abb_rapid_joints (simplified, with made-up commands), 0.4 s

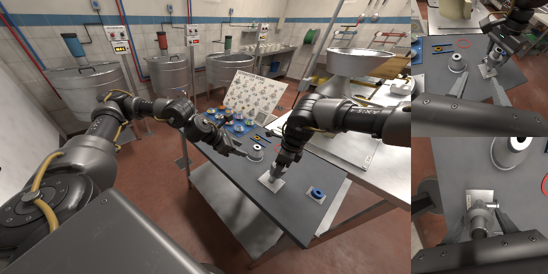R joints 110 -7 -125 72 -60 30 85, 582 -15 102, 0 0 -100, 100 -7 0, 68. L joints 87 54 -87 132 -40 -25 -72, 524 140 178, 55 -61 -57, -74 -67 1, 49. Torso joints 745. Base. Camera 121 47 570, 64 42 -65, 55 -84 0
T_ROB_R: MoveAbsJ [110.3,-6.5,-124.9,72.2,-59.8,30.2,84.5], v10, fine, tool0;
T_ROB_R: g_MoveTo 67.9;
T_ROB_L: MoveAbsJ [86.7,53.8,-86.6,131.7,-40.1,-24.7,-72.4], v10, fine, tool0;
T_ROB_L: g_MoveTo 49.1;
Set_torso [745.2];
Set_base [0.0,0.0,0.0];

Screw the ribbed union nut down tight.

T_ROB_R: MoveAbsJ [111.8,-7.3,-128.0,73.2,-56.1,31.9,34.4], v40, fine, tool0;
